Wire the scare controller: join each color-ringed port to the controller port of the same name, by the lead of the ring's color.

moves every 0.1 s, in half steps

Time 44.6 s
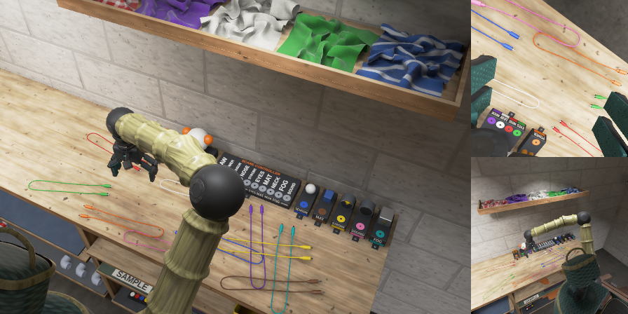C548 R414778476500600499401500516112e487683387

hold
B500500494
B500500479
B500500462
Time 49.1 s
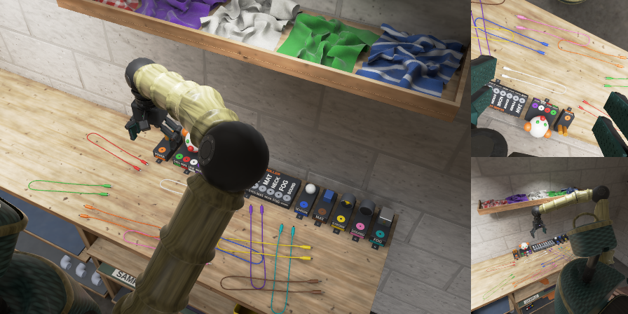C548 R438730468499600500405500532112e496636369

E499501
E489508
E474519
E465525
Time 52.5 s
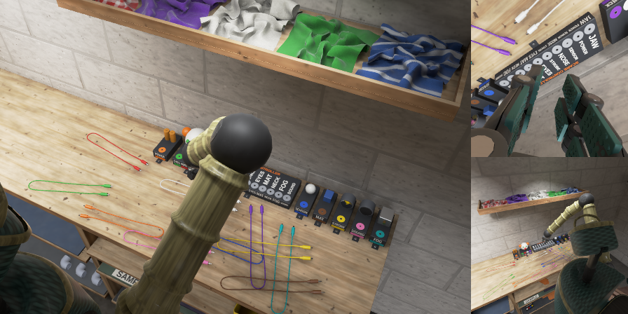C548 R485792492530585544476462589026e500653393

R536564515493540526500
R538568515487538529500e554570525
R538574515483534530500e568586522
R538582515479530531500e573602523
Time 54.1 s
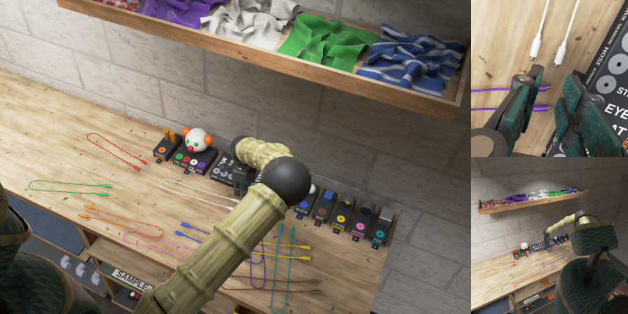C548 R500830499500600500534500594026e524699407

R476528515
R464542519e477526535
R455556524e470536543
R455562524502502499500e467540545
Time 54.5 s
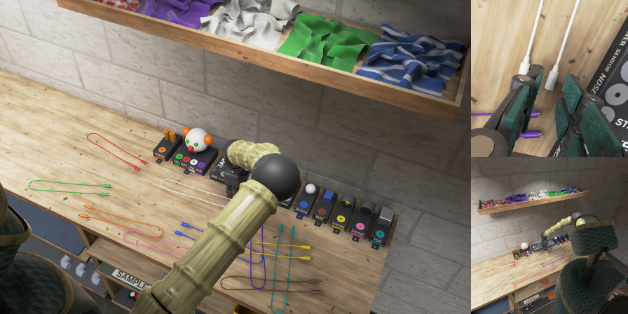C548 R492840504500600500534500594026e520704414

R467560517e477540535
R484550508
R496536501
R500524500
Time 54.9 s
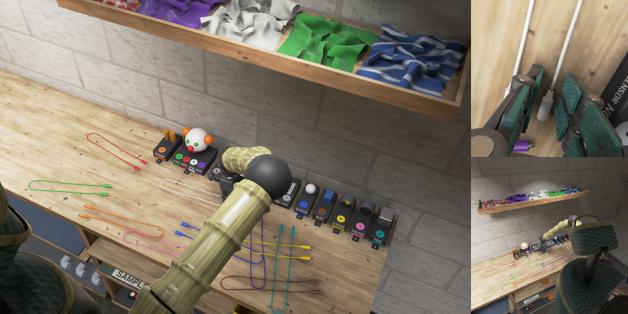C548 R489850505500600500535500594026e516711419

R500512500
R499506498500500500497
hold
hold
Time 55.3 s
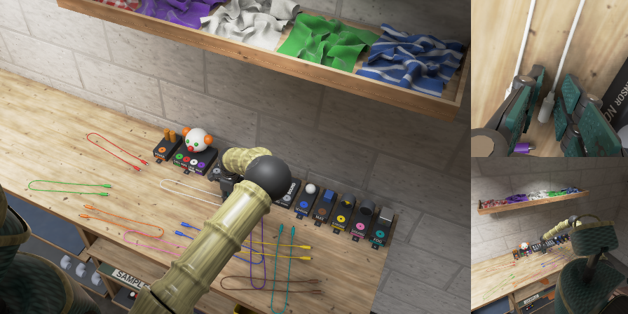C548 R489850505499600500535500594024e516712419

R500506503500500497500
hold
hold
R498504501
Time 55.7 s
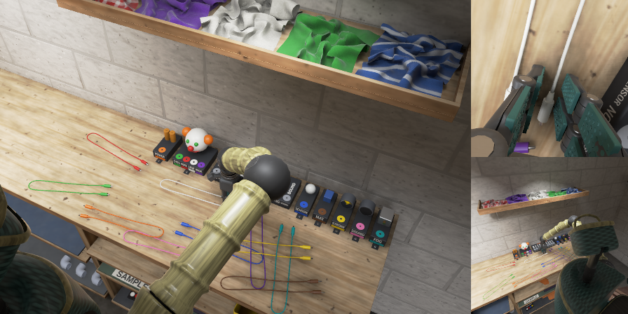C548 R489850505500600500535500594024e516712420

R498502501502500499490
R498500501502500499477
hold
R500500500
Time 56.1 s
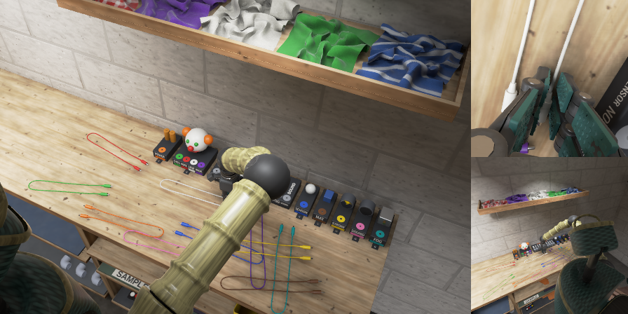C548 R489850505500600500535500594012e515711420

hold
hold
R500490500
R500476500
R496454495505502503500e520470473
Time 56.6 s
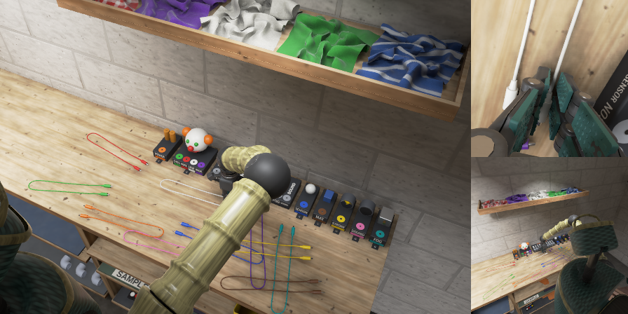C548 R489848505501600500535499594012e515709419

R491438489512504511500e537460454
R486428483522506521500e558456429
R479428478531510529500e574462410
R476432481537512532500e577476405
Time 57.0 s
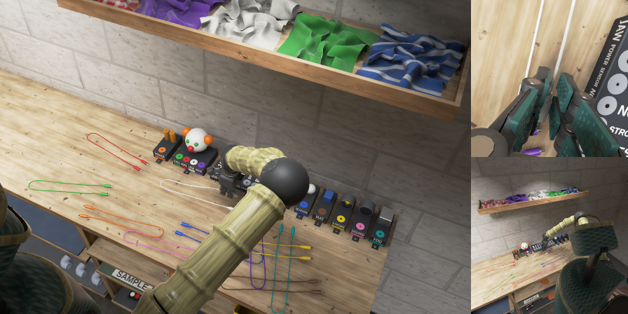C548 R486833502488598517540489591012e526700405

R474434488538512533500e571488407
R475438498536514535500e563502417
R474440506535514533500e554512430
R475446513535514533500
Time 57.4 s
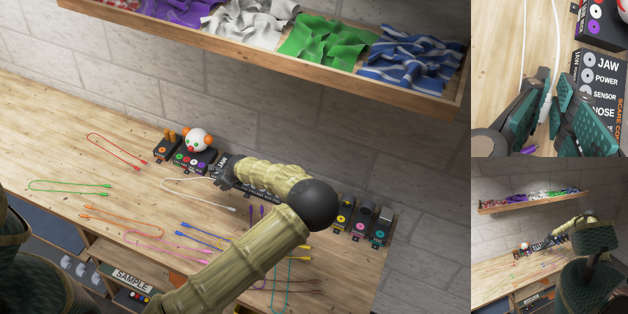C548 R481819501469584544553477581012e539698388

R477452519535516533500
R476456528537518532500
R474460532535522530500e480476517
R475466539533524530500e467474535
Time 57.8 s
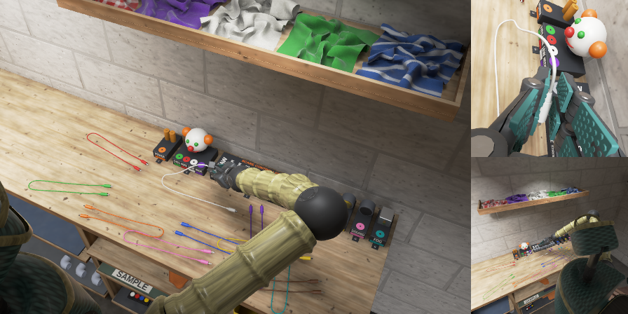C548 R476809506459560568570473566012e541697385

R480474542531528529500e463484546
R484482544532532526500
R489490546529534523500
R489498546525538521500
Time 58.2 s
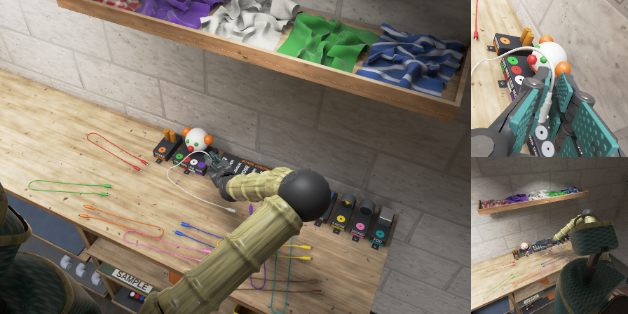C548 R473805516468535588588476542012e533696395

R490500545522540521500
R493508539521542519500
R497512537521544516500e460548564
R500516534520546515500e455552565
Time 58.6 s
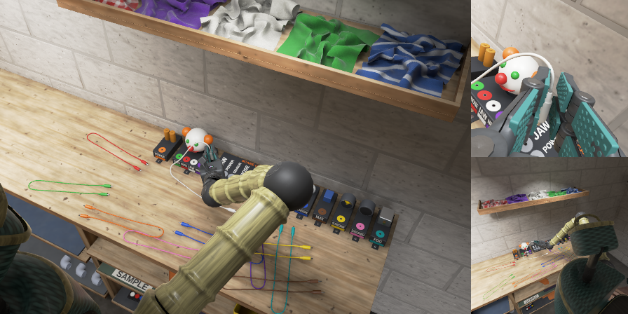C548 R472806525493517598599486509012e525704408

R501520533519546513500
R503524529517548512500
R503528526518548509500
R504542520516544507500
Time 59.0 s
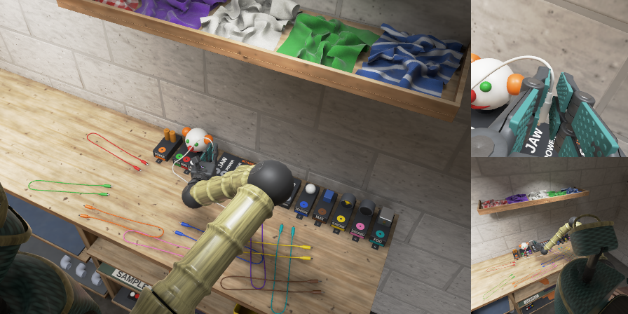C548 R473811531527505596596495473012e517718421

R503558516512536505500
R500568510508522504500e461572537
R498568501e477560522
R495548494e489536509
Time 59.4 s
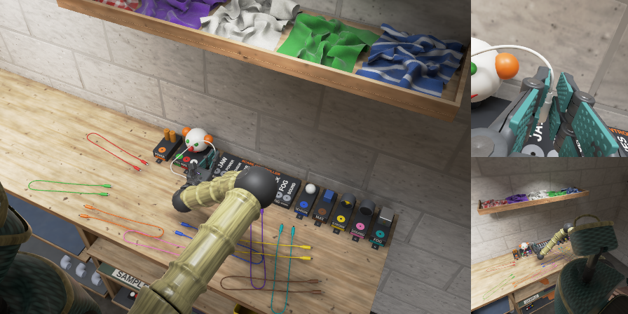C548 R474824533544500590590500456012e509734428

R493526488e497518505
R494510492
hold
hold
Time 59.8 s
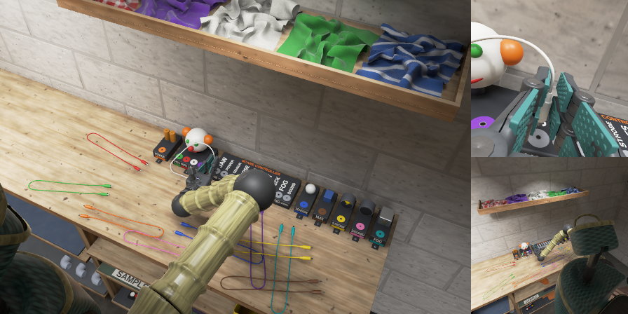C548 R473828532543500590590500457012e509737429

hold
hold
hold
R499498498
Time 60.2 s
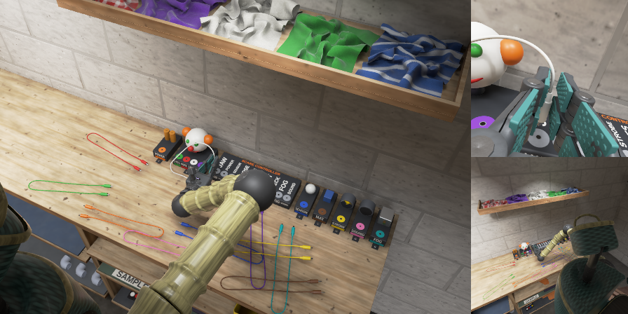C548 R473828532543500590590500457012e509737429

hold
R500498500
hold
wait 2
R503508500
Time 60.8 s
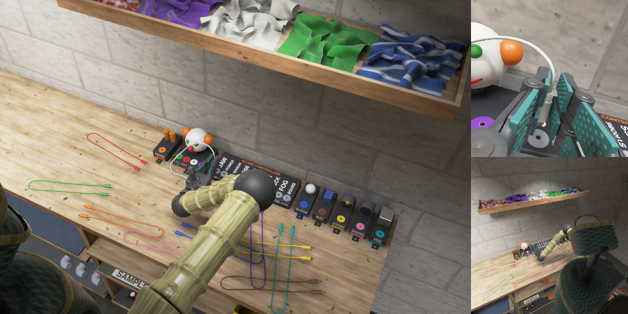C548 R473828532543500590590500457012e509737429

R506518501
R506526501
R506528501
R503524500
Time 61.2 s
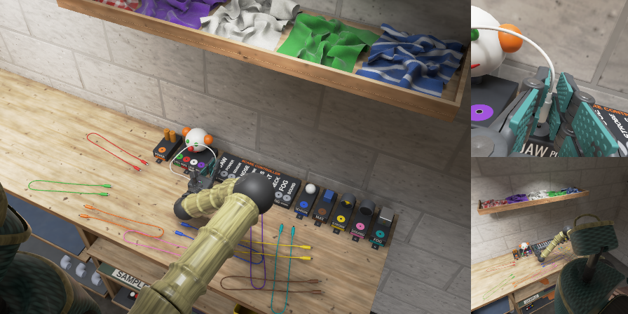C548 R474833532543500590590500457012e508741429

R500516500
R500508500
hold
R500506500
hold
R500508500
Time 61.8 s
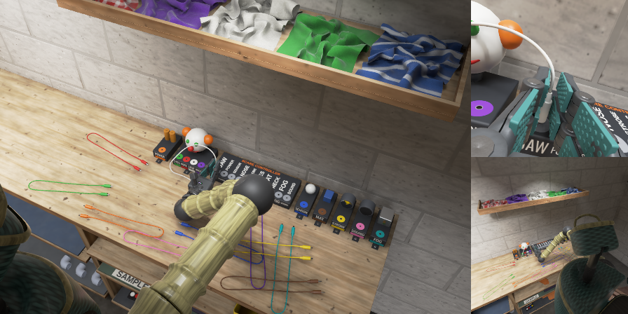C548 R474834532543500590590500457012e508742429

R500512500
R500518500
R500524500
R500526500
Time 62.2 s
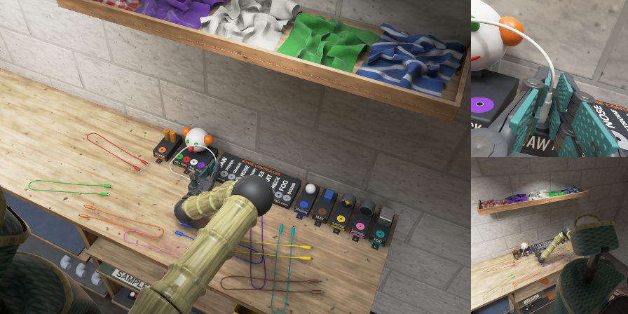C548 R474836532543498590590500457012e507744430

R500522500
hold
hold
R500516500
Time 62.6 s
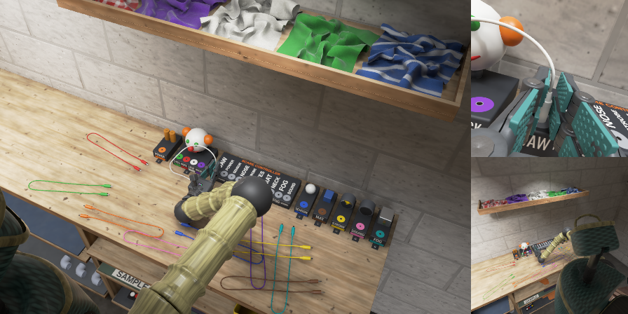C548 R474836532543498590590500457012e507744430

R500510500
R500502500
R500498500
R500496500
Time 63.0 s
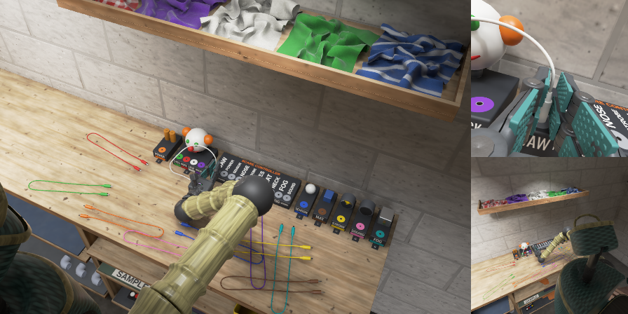C548 R474836532543500590590500457012e508743429

hold
hold
R499496498500500500510
hold
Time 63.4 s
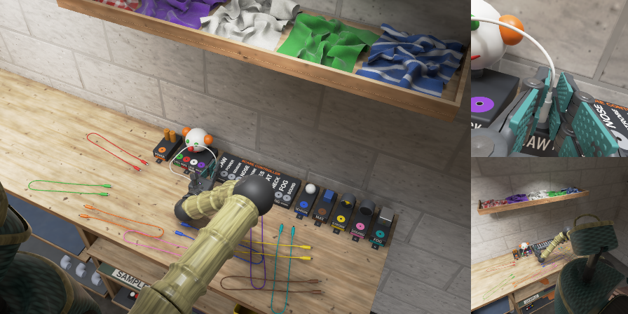C548 R474835532543501590590500457012e508743429

hold
hold
R496502495
R493500485
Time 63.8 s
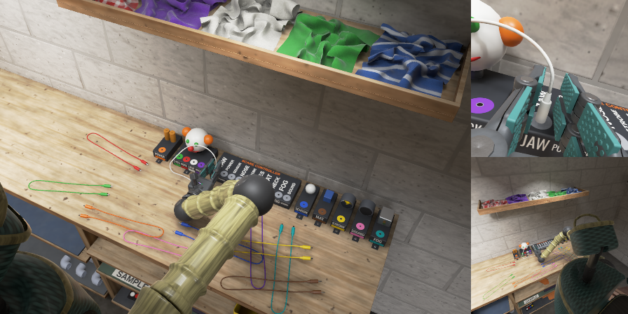C548 R474835532543501590590500457022e508743429

R486494470496500498500
R477486454489502499500
R478478451476504499500e511442491
R487472462461504496500e510420490
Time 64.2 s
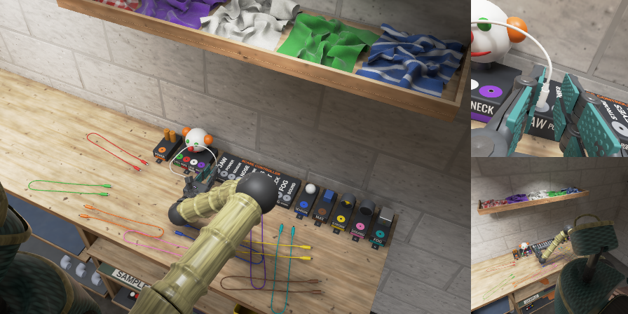C548 R470832522545512589590493456022e511731427

R493468469451504497500e510408484
R497470471448504499500
R499474470447500502500
R501474470447498502500
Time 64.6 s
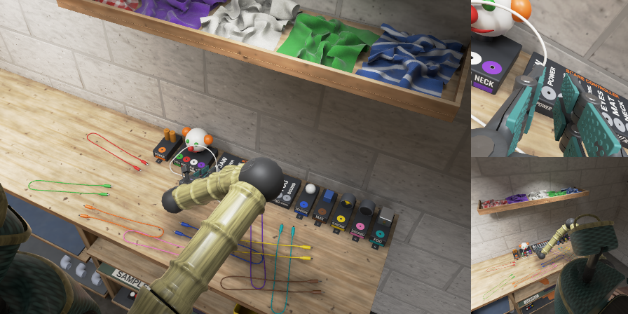C548 R470827516546540579589478460022e513717423

R506476469447494502500
R509478467449488504500
R513480466451484507503
R514484467451480507500
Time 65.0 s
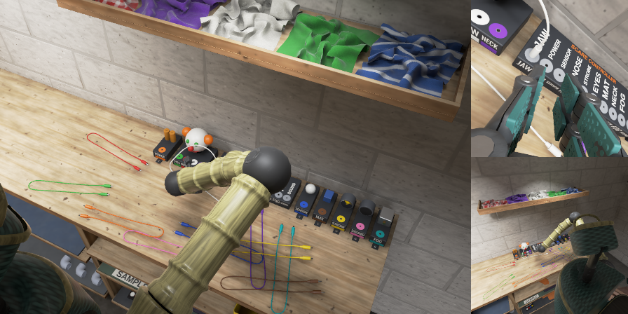C548 R472822508539568562592467478022e515700416

R517488468454474507500
R519490469458468506500
R521492469461464506500
R523494471464462506500
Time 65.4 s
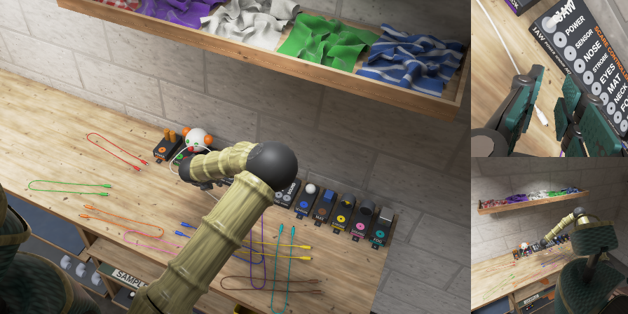C548 R476820501524586545594469510025e517687408

R524498472468460505500
R525502474471458503500
R526506476473458502500e535514474
R530510473472456500500
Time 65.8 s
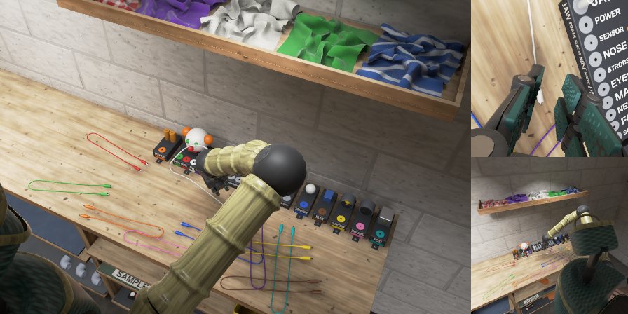C548 R482821494508596527584479549025e524687400

R531518472472456500500
R531522475473456502500
R526530478474458500500
R524534485476464502500
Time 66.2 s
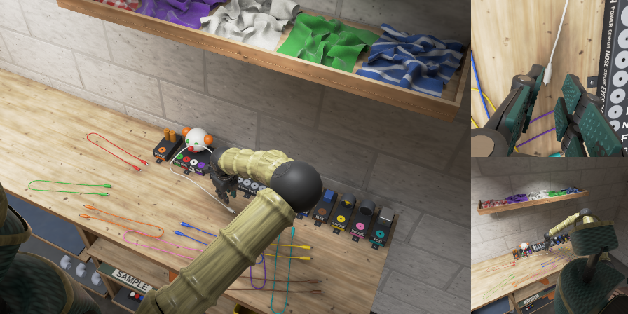C548 R487825489502599511567490574025e530694398

R516532492480474501500
R507524496487482500500
R502514499493490501500
hold
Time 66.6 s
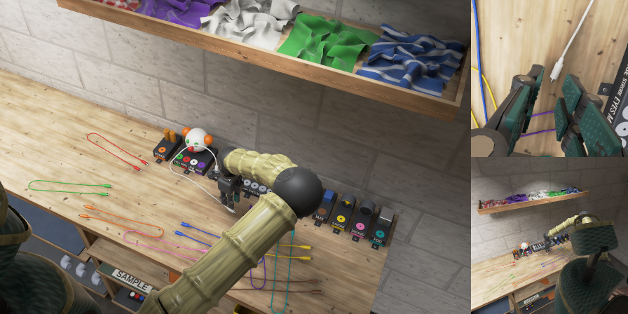C548 R490831488500600500555500584025e531701401

hold
hold
R497508505500502500500
R492518512500506500500
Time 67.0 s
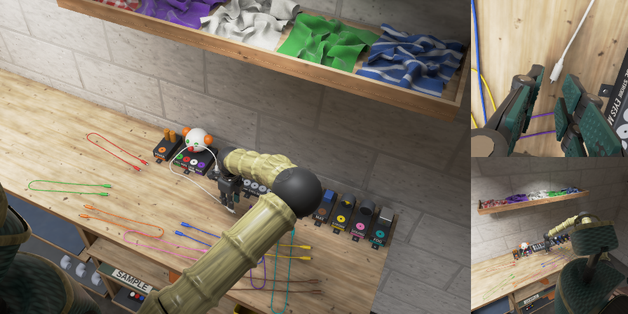C548 R490832489499600500556500583025e531702401

R488536523499510498500
R486552533500512497500
R486562527502510499500
R491560518500508500500
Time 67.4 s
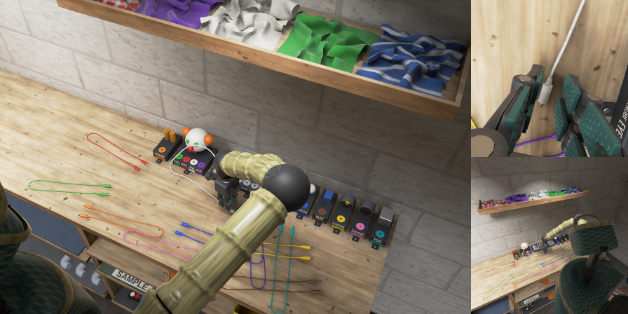C548 R487844495500600499562500578025e526709409

R497544505
R498528501
R499512498503500500500
hold
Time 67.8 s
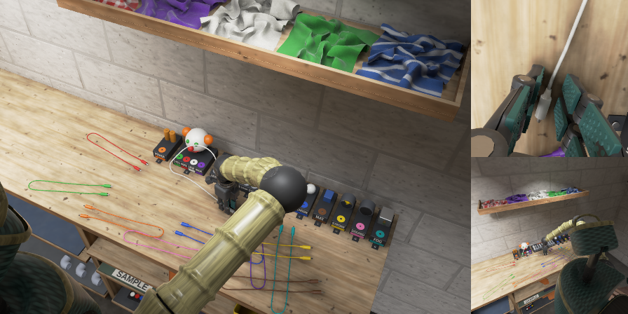C548 R487849495500600500563500578025e525713412

R500498500
hold
R498500501500500500475
hold
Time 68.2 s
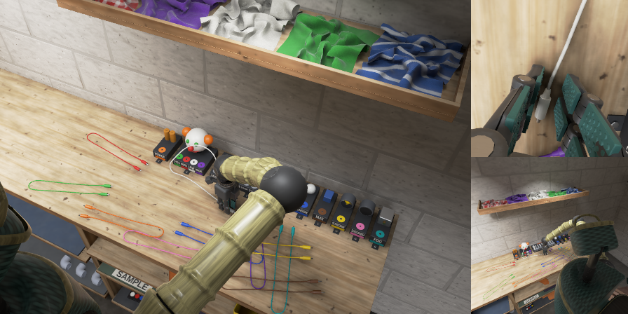C548 R487849495500600500563500578021e525713412

hold
hold
hold
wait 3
R500488500
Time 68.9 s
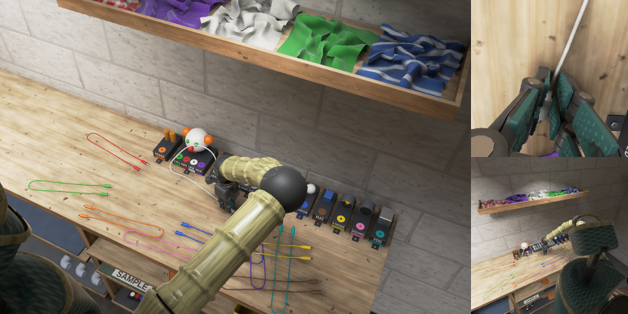C548 R487849495500600500563500578012e525713412

R499472498
R496448495504506499500
R492426494512512498500
R482408494523522497500e493408467
